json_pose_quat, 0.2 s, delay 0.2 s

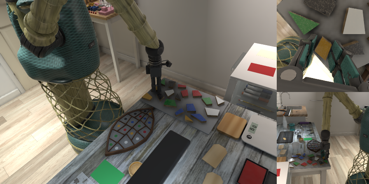R 619 -79 32, 0 0 -100, 34 -94 0, 39. Camera 868 -811 668, -34 68 -65, 93 36 -10
{"arm": {"position": [0.619, -0.079, 0.032], "rotation": [0.002, -0.985, -0.171, 0.000], "gripper": 0.039}}

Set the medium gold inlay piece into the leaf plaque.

{"arm": {"gripper": 0.027}}
